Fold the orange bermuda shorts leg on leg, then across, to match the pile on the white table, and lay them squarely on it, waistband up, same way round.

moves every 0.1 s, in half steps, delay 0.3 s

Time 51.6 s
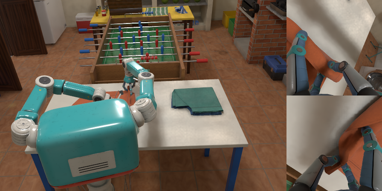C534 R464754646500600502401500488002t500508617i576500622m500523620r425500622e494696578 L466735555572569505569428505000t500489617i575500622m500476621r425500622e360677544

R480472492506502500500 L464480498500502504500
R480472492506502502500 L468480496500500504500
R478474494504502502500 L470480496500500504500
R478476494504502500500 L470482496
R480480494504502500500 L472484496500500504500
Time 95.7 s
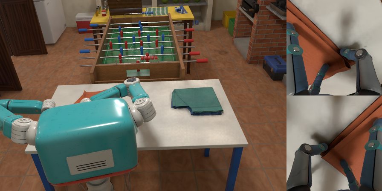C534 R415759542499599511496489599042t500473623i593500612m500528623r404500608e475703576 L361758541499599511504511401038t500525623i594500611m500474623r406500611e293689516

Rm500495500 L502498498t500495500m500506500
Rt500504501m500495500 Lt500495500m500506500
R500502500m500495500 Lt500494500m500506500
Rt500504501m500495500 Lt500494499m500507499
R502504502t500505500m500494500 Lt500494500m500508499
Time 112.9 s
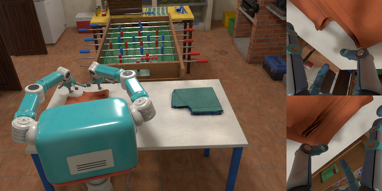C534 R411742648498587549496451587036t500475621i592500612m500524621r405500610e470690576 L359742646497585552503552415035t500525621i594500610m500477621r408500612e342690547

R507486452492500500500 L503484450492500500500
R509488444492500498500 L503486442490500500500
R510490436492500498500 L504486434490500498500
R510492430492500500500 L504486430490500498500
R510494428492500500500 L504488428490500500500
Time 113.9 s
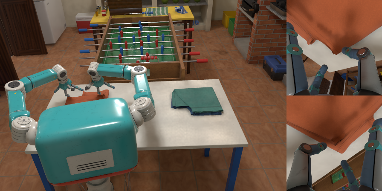C534 R415736621498593537496463593047t500470623i592500612m500530623r405500610e486685579 L361735619498593537504537407048t500531623i594500610m500469623r409500613e321680540

R507512454e510508500 L505510454494500500500
R505514458496500500500 L503512458
R505522460496500500500 L501520460496500500500
R503520464496500500500 L501520466496500500500
R503518466 L503520468496500500500
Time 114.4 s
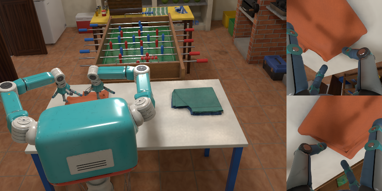C534 R417737607499595532496468595047t500470623i592500612m500530623r405500610e490685579 L362736605499595532504532405048t500531623i594500610m500469623r409500613e314679535

R503518470496500500500 L503518470
R503518474 L501516474498500500500
R503518478498500500500 L501516478496500500500
R502512482 L504512484
hold
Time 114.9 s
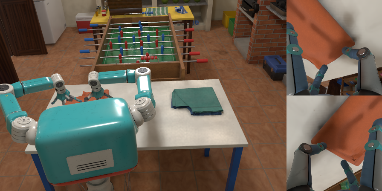C534 R418744598499596529496471596047t500470623i592500612m500530623r405500610e491689579 L363742596498596529504529404048t500531623i594500610m500469623r409500613e310681533

hold
hold
hold
hold
R500496500 L500496502
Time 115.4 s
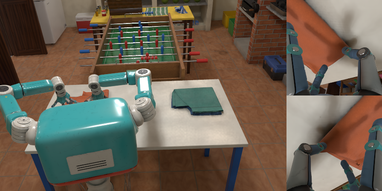C534 R418747594499596528496472596047t500470623i592500612m500530623r405500610e491691579 L363745593498596527504527404048t500531623i594500610m500469623r409500613e309682532

R500498502 L500496504
hold
hold
hold
R500502496 L502502496
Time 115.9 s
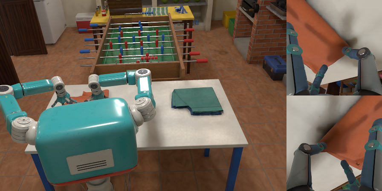C534 R418747595499596528496472596047t500470623i592500612m500530623r405500610e491691579 L363745594498596527504527404048t500531623i594500610m500469623r409500613e309682532

R500506496 L500508496
R498512496 L500514496
R498514496 L500514496
R498516494 L500516494
R498518494 L500518494
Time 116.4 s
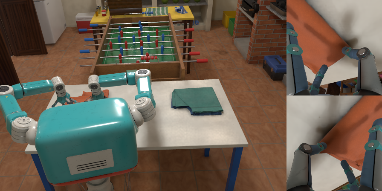C534 R418748595499596528496472596047t500470623i592500612m500530623r405500610e491692579 L363746594498596527504527404048t500531623i594500610m500469623r409500613e309683532

R496520494 L500520494
R496518494 L498520496
R498516492 L498518496
R498514494 L500514496
R498512496 L500512496
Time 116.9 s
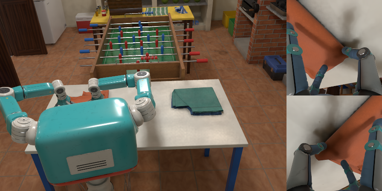C534 R417753594499596528496472596047t500470623i592500612m500530623r405500610e490695579 L362751593498596527504527404048t500531623i594500610m500469623r409500613e309685532

R500510496 L500510496
R500506496
hold
hold
hold
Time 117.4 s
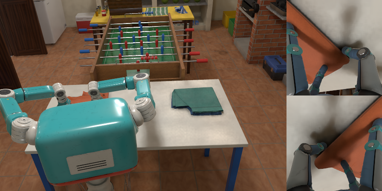C534 R416757593499596528496472596047t500470623i592500612m500530623r405500610e489698579 L362756592498596527504527404048t500531623i594500610m500469623r409500613e309688532

R502498500496500500500t500505500m500496500 L500500498498500500500t500495500m500504500r495500496
R502500502494500500500 L500500498496500498500
R502500502494500500500t500506500m500496500 L500500498494500498500m500504500
R500500500494500498500t500505500m500496500 L502500498492500500500t500496500m500504500
R500500498494500498500t500505500m500496500 Lt500496500m500504500
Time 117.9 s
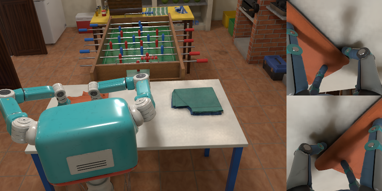C534 R416758593498596527496473596046t500471623i592500612m500530623r405500610e489698579 L362756592499596527504527404046t500530623i594500610m500470623r408500612e309688532

R500498498494500500500t500506500m500495500 L502500498496500500500t500496500m500505500
R502498498t500506500m500495500 Lt500495500m500505500
Rt500506500m500495500 L500498498t500495500m500505500
R500500498t500506500m500495500 Lt500495500m500506500
Rt500506500m500494500 L500500498t500495500m500506500
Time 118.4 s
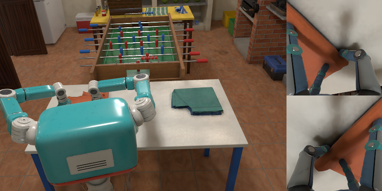C534 R416758593499598521496479598032t500479623i593500612m500524623r405500610e488699578 L362757592499598522504522402035t500523623i595500610m500475623r404500609e310688533

Rt500507499m500494499 Lt500495500m500506500
R502500498t500507499m500493499 Lt500494500m500507499
Rt500508499m500493499 Lt500494499m500508499
Rt500503499m500493499 Lt500493499m500508499
Rt500510495i503500497m500486494r499500499 Lt500498499m500508499
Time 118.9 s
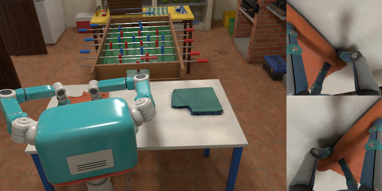C534 R416759593499598521496479598021t500486624i593500612m500520624r405500610e489699578 L362757592499598521504521402024t500517624i595500610m500480624r404500609e310689533

Rt500524484i501500499m500467478r501500501 Lt500492496i501500499m500513494
Rt500534472i498500501m500456460r504500503 Lt500478486i499500501m500532478r502500502
Rt500531471i496500503m500458457r506500504 Lt500468475i496500503m500542460r505500504
Ri496500503m500459458r506500504 Lt500469472i494500505m500541456r507500505
Rt500529473i496500503r506500504 Lt500471474m500541457r506500504
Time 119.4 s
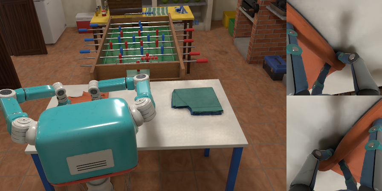C534 R416758593498598521496479598007t500493622i592500612m500514622r406500610e489699578 L362757592499598522504522402014t500513623i595500610m500485624r404500609e310689533

Rr506500504 Lt500472475i495500504r505500504
Ri497500502r506500503 Li494500505r506500504
Ri497500502r506500503 Li494500505
Ri497500502r506500503 L498502498498500502500r506500504
Lr506500503
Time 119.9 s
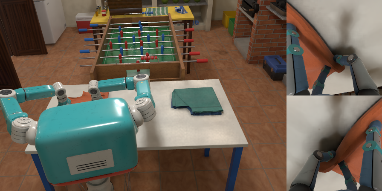C534 R415758593498598521496479598005t500496621i588500615m500514622r414500616e489699578 L362757592500598522504522402004t500506620i591500613m500489622r411500615e310688533

Rr504500502
Rr504500502
Lr503500501
Lr503500501
hold
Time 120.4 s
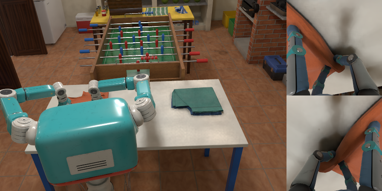C534 R415758593498598521496479598005t500496621i587500616m500514622r422500620e489699578 L362757593500598521504521402004t500506620i588500615m500489622r421500620e311688534

hold
hold
hold
hold
hold
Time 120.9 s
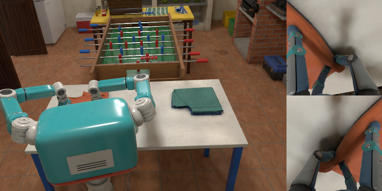C534 R415758593498598521496479598005t500496621i587500616m500514622r425500622e489699578 L362757593500598521504521402004t500506620i588500615m500489622r424500621e311688534

hold
hold
hold
hold
hold
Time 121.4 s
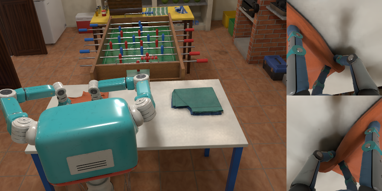C534 R415758593498598521496479598005t500496621i587500616m500514622r425500622e489699578 L362757593500598521504521402004t500506620i588500615m500489622r424500621e311688534

hold
hold
hold
R504500498
R504494500 L498496498
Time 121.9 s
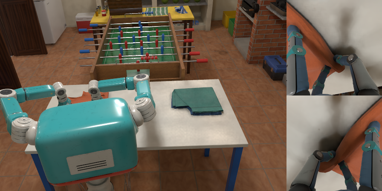C534 R415758593498598521496479598005t500496621i587500616m500514622r425500622e489699578 L362757593500598521504521402004t500506620i588500615m500489622r424500621e311688534

R504488500 L498488498
R504482502e496486502 L498480500i497500502
R504476502 L498474500
R504472504 L498470502
R504468504 L498468502
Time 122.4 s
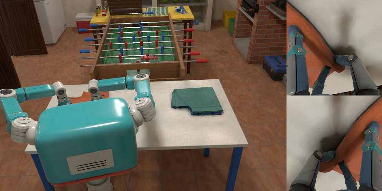C534 R415757593498598521496479598004t500496621i586500617m500514622r425500622e489698579 L362756593499598521504521402004t500506620i587500616m500489622r424500621e311688534

R504466504 L498466502
R504464504 L498464504
R502462506 L498462504498500500500
R502462506498500500500 L498462504
R502462506 L498460506
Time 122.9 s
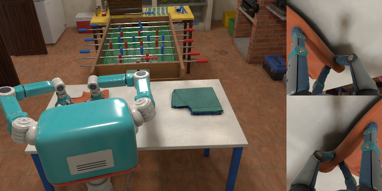C534 R416751595499598521496479598004t500496621i584500618m500514622r425500622e489694579 L362749593499598521504521402004t500506620i584500618m500489622r424500621e311685533

R502460508 L498460506
R502460508 L498460506
R502462506498500498500 L498460506498500500500
R502462506 L498460506
R502464506 L498462508
